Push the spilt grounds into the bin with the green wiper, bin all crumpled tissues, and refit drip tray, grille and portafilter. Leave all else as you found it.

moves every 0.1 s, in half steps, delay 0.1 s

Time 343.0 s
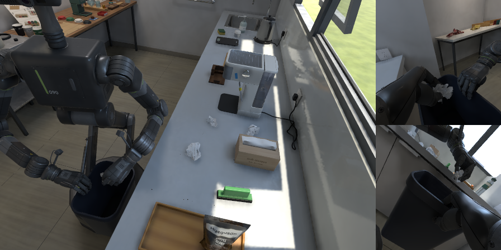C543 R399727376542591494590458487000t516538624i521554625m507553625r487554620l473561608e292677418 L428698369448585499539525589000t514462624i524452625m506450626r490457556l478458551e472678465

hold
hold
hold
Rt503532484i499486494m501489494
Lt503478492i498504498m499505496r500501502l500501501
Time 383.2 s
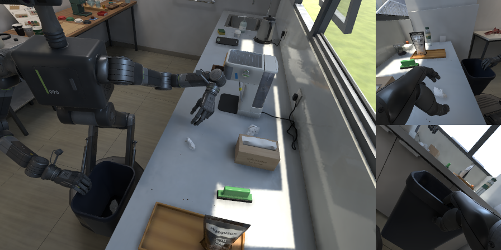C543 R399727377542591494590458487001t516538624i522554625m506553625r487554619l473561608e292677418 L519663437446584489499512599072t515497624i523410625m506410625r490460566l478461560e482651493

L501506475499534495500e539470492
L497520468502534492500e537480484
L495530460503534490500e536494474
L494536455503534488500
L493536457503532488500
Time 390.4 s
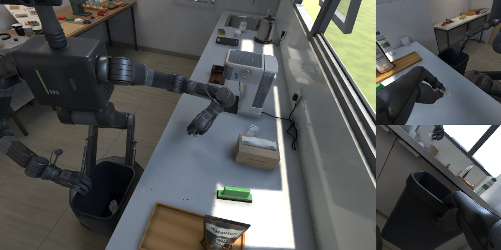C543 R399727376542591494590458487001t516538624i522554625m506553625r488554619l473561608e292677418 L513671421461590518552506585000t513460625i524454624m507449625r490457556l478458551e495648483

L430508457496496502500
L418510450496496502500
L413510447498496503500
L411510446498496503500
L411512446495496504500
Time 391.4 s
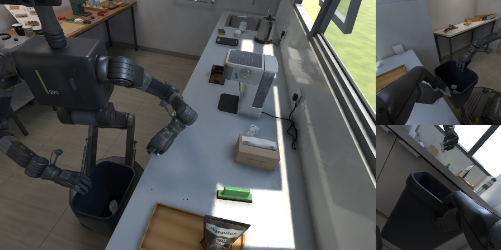C543 R399727376542591494590458487001t516538624i522554625m506553625r488554619l473561608e292677418 L470678395455589511547513587000t513461625i524454624m507449625r490457556l478458551e485661481

L416532449495496504500
L418536450496496502500
L419540449496494502500
L417542448496494502500
L418542450496496502500
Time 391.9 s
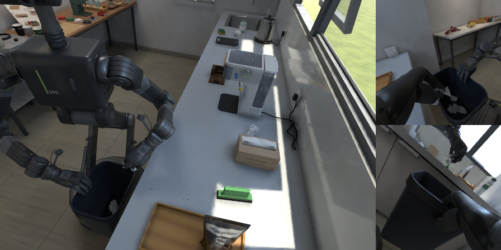C543 R399727376542591494590458487001t516538624i522554625m506553625r488554619l473561608e292677418 L444689380451587506543518589000t513461625i524454624m507449625r490457556l478458551e478672472

L423540453496496502500e455538465
L430536457e452536468
L447528467499498502500
L466518478499498502500
L483508490
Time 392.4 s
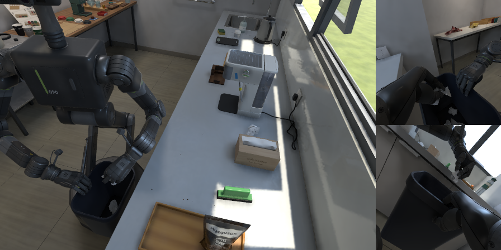C543 R399727376542591494590458487001t516538624i522554625m506553625r488554619l473561608e292677418 L428697370449586503540520589000t513461625i524454624m507449625r490457556l478458551e468680464

L495502497
hold
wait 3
L500500500
hold
hold
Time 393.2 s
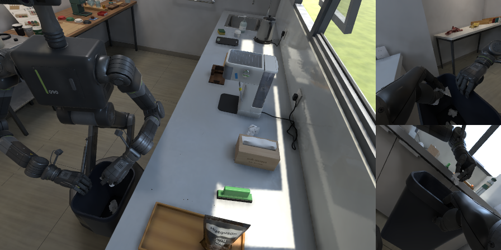C543 R399727376542591494590458487001t516538624i522554625m506553625r488554619l473561608e292677418 L428697370449586503540521589000t513461625i524454624m507449625r490457556l478458551e468680464

hold
hold
hold
hold
hold
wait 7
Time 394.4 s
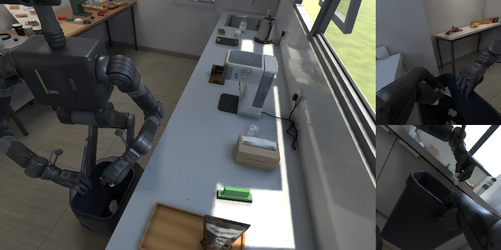C543 R399727376542591494590458487001t516538624i522554625m506553625r488554619l473561608e292677418 L428697370449586503540521589000t513461625i524454624m507449625r490457556l478458551e468680464

hold
hold
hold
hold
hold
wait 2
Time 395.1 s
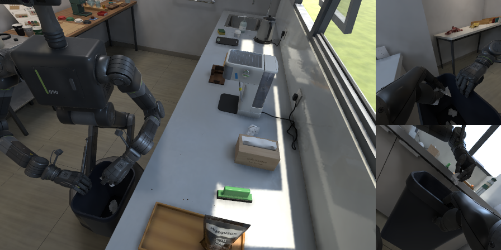C543 R399727376542591494590458487001t516538624i522554625m506553625r488554619l473561608e292677418 L428697370449586503540521589000t513461625i524454624m507449625r490457556l478458551e468680464

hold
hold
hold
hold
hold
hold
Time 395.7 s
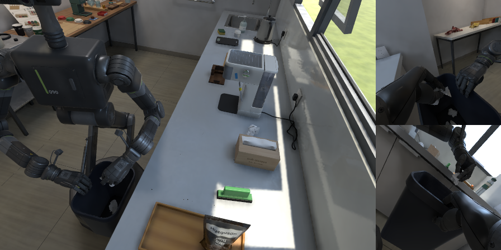C543 R399727376542591494590458487001t516538624i522554625m506553625r488554619l473561608e292677418 L428697370449586503540521589000t513461625i524454624m507449625r490457556l478458551e468680464

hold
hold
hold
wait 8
Rt503533483i497486494
hold
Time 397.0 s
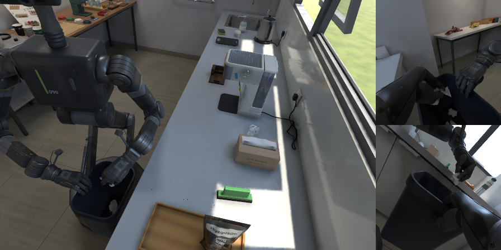C543 R399727376542591494590458487001t516538624i522554625m506553625r488554619l473561608e292677418 L428697370449586503540521589000t513461625i524454624m507449625r490457556l478458551e468680464

hold
hold
Lt507462481i494515493m498516491
Lt504483494i499497501m499499499r500501502l500501501
Lt502522503i502468505m500468503r500502506l501502505
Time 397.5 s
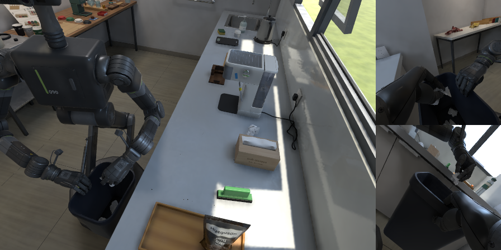C543 R399727376542591494590458487000t516538624i519555625m506552624r488552618l473561608e292677418 L428697370449586503540521589000t513461625i524453624m507449625r490457556l478458551e468680464

Lt503547499i502451502m500450500r500503507
Lt502555498i500453499m500453498r500501507l500501504
Lt501536496i497472497m500473497
Lt500513497i498486497m500492498r500499503l500500502
Lr500500502
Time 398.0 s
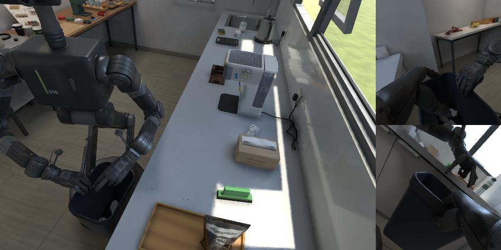C543 R399727376542591494590458487000t516538624i519555625m506552624r488552619l473561608e292677418 L428697370449586503540521589096t516511624i524400626m506396626r490460565l478460556e468680464

Li500497499
Lt500499500l500500501
Ll500500501
hold
hold
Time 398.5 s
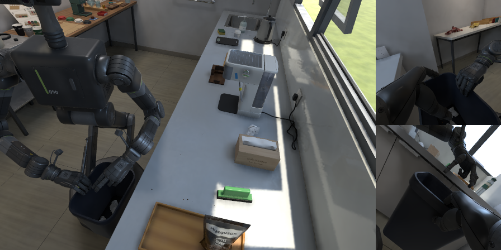C543 R399727376542591494590458487000t516538624i519555625m506552624r488552619l473561608e292677418 L428697370449586503540521589096t515509624i523398626m506397625r490460566l478460558e468680464

Rt502533484i501485494m499490495r501499500
Ll501501501
L501496498
L506486497
Rt502533483i499486494m502491495 L514468496
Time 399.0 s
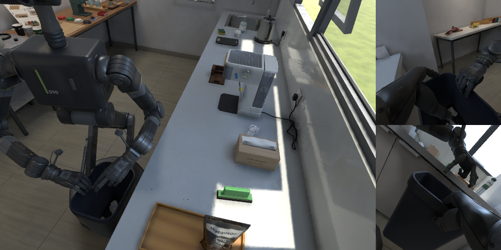C543 R399727376542591494590458487000t516538624i521554625m503553625r489554619l473561608e292677418 L428697370449586503540521589096t515509624i523398626m506397625r490460566l479461559e469680464

L522452494
L530434492
L541426493501498498500
Ri498487495m499490494 L554436499502494497500e538488483
L566454506505488496500
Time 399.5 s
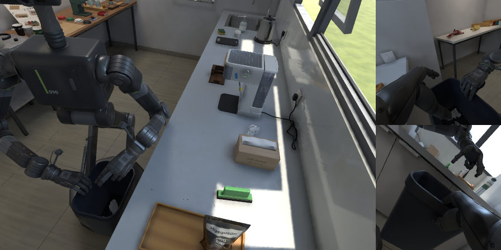C543 R399727376542591494590458487001t516538624i523554625m505553625r489555620l473561608e292677418 L435683369450586502540520590096t515509624i523398626m506397625r490460566l479461560e477678459

L582474515507482492500
L593488526509478489500
L597494535510476487500e507476548
L594492541510474487500e500478548
L590490545510474487500e500476548
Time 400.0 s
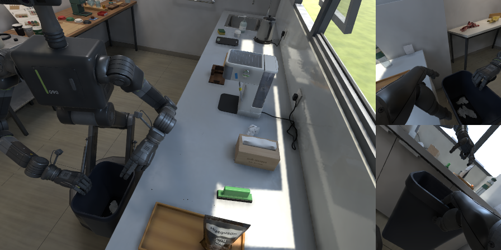C543 R399727376542591494590458487000t515538624i523554625m502553625r489554620l473561608e292677418 L462676376458591499522511597096t515509624i523398626m506397625r490460566l479461560e483671468

L585488549510474487500e497476545
L582484550510474487500
L577482551510476487500
L571482553510474487500
L559484546509476489500
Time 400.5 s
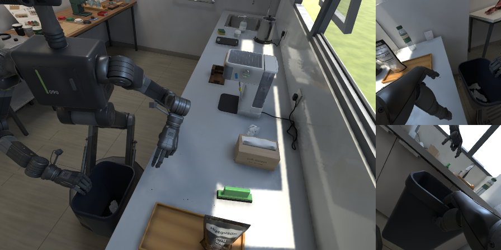C543 R399727377542591494590458487000t515538624i523554625m502553625r489554620l473561608e292677418 L483672388468595498501503600096t515509624i523398626m506397625r490460566l479461560e482666478

L532490525507486492500
L509496508
hold
hold
hold
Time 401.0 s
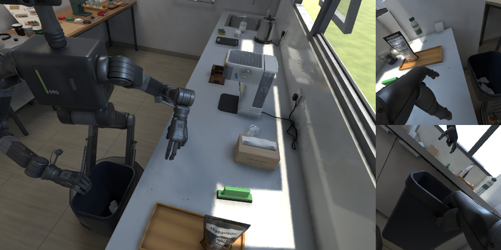C543 R399727376542591494590458487000t515538624i523554625m502553625r489554620l473561608e292677418 L492670395473596498489499599096t515509624i523398626m506397625r490460566l479461560e481663482

hold
L495498497
hold
hold
hold
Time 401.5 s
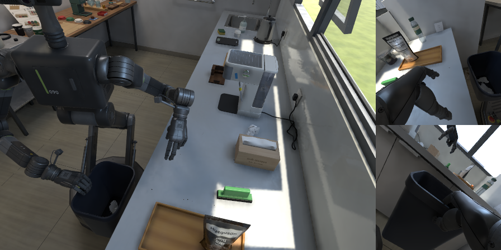C543 R399727376542591494590458487000t515538624i523554625m502553625r489554620l473561608e292677418 L491670395473596499489499599096t515509624i523398626m506397625r490460566l479461560e481663482

hold
Rt504533483i497486494m502490494r500497498 L526492519503490495500
L553486540508478491500
L570484547510474487500
L578486545510474487500
L582488542510474487500
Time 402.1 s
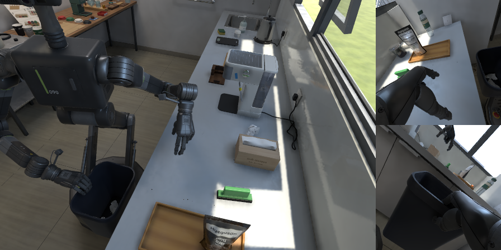C543 R399727377542591494590458487000t515538624i520554625m503552624r488553619l473561608e292677418 L504668403480598500474495596096t515509624i523398626m506397625r490460566l479461560e480659486

Rt503533483r500499500 L583488543510474487500
L583488543510474487500
L580488541510476487500
L580490541508474486500
L582492542508472486500
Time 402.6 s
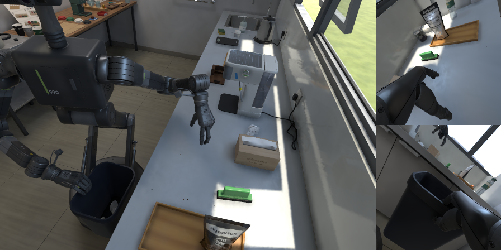C543 R399727376542591494590458487000t515538624i520554625m503553624r488554619l473561608e292677418 L527665415491599504451492587096t515509624i523398626m506397625r490460566l479461560e483654489

L582498542506472485500
L580502541504472486500
L581506544502470485500
L580508541502470485500
L580510541502470485500
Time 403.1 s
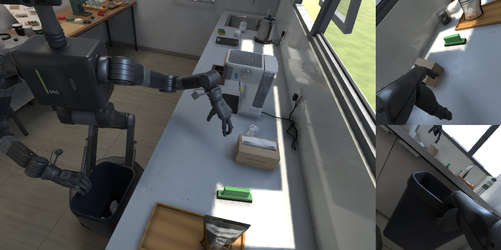C543 R399727376542591494590458487000t515538624i520554625m503553624r488554619l473561608e292677418 L551666428502600507428496569096t515509624i523398626m506397625r490460566l479461560e484653489

L582510542503470483500
L582508542503470483500
L582508542500470484500
L580508541500470484500
L578508540503470483500
